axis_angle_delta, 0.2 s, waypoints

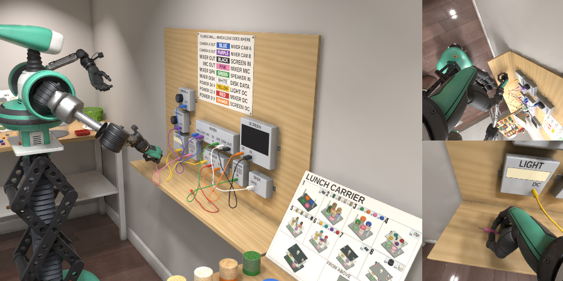R 519 -18 34, 11 51 -85, 98 -19 2, 0, tips 18 35 106, 19 56 108, 6 43 69, -10 40 61, -21 40 55. L 406 253 408, 35 -91 -21, -10 -25 96, 20, tips 15 -29 124, 21 -64 125, 4 -65 125, -12 -65 122, -28 -67 109. Base. Camera -301 -1935 737, 50 82 -28, 85 -52 1

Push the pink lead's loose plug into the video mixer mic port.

right position: 0.0 0.0 0.7; rotation: 0.16 0.68 0.71 0.2; thumb: 0.1 1.1 -0.6; index: 0.2 -1.1 -0.7; middle: 0.0 0.0 -0.3; ring: 0.0 0.0 -0.3; little: 0.0 0.0 -0.2
left position: 0.0 0.0 0.0; gripper: 2.0; thumb: 0.0 0.0 0.0; index: 0.0 0.1 0.0; middle: 0.0 0.0 0.0; ring: 0.0 0.0 0.0; little: 0.0 0.0 0.0
base: 0.0 0.0 0.0
